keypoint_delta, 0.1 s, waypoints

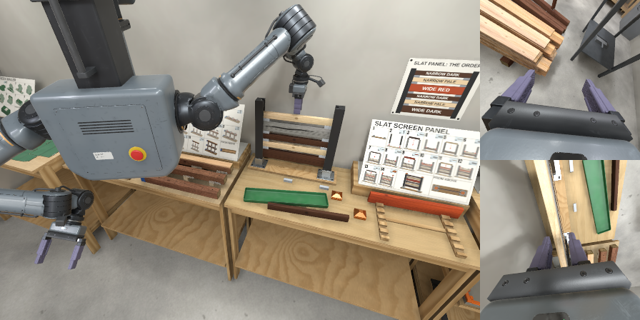R 248 473 1043, 0 100 -1, -34 0 -94, 34. L -624 709 448, -19 59 -79, -97 -22 7, 94. Base. Camera 840, -2 58 81, 100 4 0

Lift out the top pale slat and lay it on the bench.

R502511506499499503499500503 L500499499500501500500502500 B500500500
